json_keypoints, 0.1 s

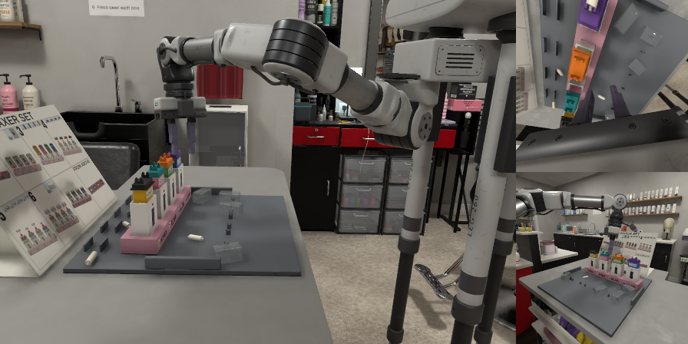R 735 -50 181, -6 12 -99, -87 -50 0, 30. Base. Camera 589 871 379, -3 -96 -26, -100 3 2
{"arm": {"points": [743.2, -64.2, 300.1, 757.0, -37.2, 181.4, 713.9, -61.9, 181.1]}, "base": [0.0, 0.0, 0.000]}

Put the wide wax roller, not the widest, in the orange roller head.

{"arm": {"points": [719.5, -4.0, 259.9, 739.6, 10.9, 139.9, 703.0, -22.7, 140.0]}}
